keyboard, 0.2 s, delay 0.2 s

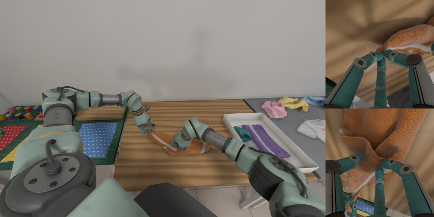R 89 619 417, -17 95 27, -39 19 -90, 28, tips 0 -42 147, 10 6 147, -10 6 147. L -94 588 496, 25 97 -5, 96 -25 14, 4, tips 0 19 147, 4 2 148, -6 1 148. Base. Head 37 39. Camera 1438, 0 63 77, 100 0 0

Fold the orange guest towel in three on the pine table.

R> f1 w2 x26 thumb 0 4 0 index -4 -2 -1 middle 4 -2 -1 L> z16
